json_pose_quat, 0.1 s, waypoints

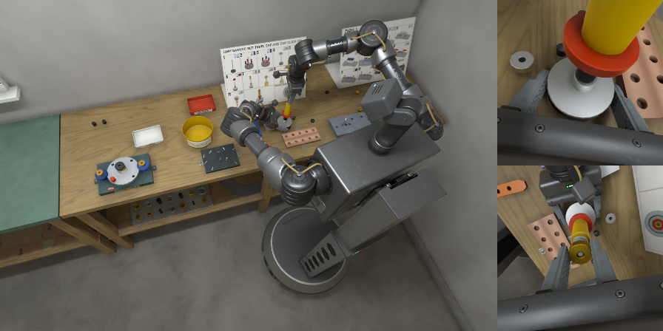R 544 -33 213, 0 0 -100, 94 -34 0, 28. L 545 -31 19, -28 -77 -57, -94 34 0, 79. Base. Camera -180 593 1244, 41 -24 -88, -44 -90 4
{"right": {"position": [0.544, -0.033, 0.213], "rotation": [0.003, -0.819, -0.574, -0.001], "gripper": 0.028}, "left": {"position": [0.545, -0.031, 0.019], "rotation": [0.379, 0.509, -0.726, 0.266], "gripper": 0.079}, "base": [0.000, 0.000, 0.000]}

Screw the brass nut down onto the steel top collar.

{"right": {"position": [0.544, -0.033, 0.204], "rotation": [0.002, -0.824, -0.567, -0.001], "gripper": 0.000}, "left": {"position": [0.545, -0.031, 0.020], "rotation": [0.377, 0.511, -0.725, 0.266], "gripper": 0.069}}
